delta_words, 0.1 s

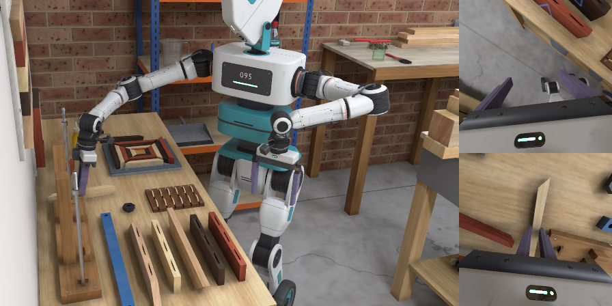R -488 922 1617, -16 99 -7, 45 0 -89, 19. L 192 819 1464, 0 100 0, -88 0 47, 128. Base. Camera 957, 2 42 91, 100 -6 0

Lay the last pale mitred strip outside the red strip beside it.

R up 6 close 19
